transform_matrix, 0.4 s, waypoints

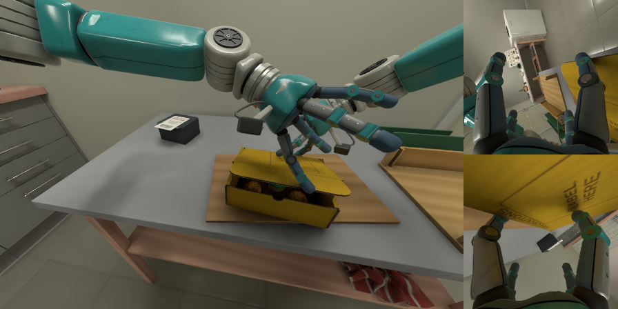R 541 7 117, -3 74 -67, -3 67 74, 120, tips 0 -67 123, 67 0 123, 0 67 123, -66 0 123. L 373 -67 209, -27 -87 -42, -49 49 -71, 126, tips 0 72 123, 73 0 123, 0 -73 123, -73 0 123. Base. Head 17 35. Camera 160 26 320, 78 24 -58, 30 -96 0
right matrix: -0.999 -0.028 -0.027 0.541 -0.039 0.670 0.742 0.007 -0.002 0.742 -0.670 0.117; gripper: 0.120; thumb: 0.000 -0.067 0.123; index: 0.067 0.000 0.123; middle: 0.000 0.067 0.123; ring: -0.066 0.000 0.123
left matrix: -0.826 -0.495 -0.269 0.373 -0.014 0.495 -0.869 -0.067 0.563 -0.714 -0.416 0.209; gripper: 0.126; thumb: 0.000 0.072 0.123; index: 0.073 0.000 0.123; middle: 0.000 -0.073 0.123; ring: -0.073 0.000 0.123
base: 0.000 0.000 0.000
head: 0.300 0.619

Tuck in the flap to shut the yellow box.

right matrix: -0.999 -0.026 -0.028 0.540 -0.038 0.672 0.739 0.008 0.000 0.740 -0.673 0.116; middle: 0.000 0.066 0.123
left matrix: -0.972 -0.211 -0.104 0.363 -0.016 0.501 -0.865 -0.066 0.235 -0.839 -0.490 0.179
head: 0.288 0.619
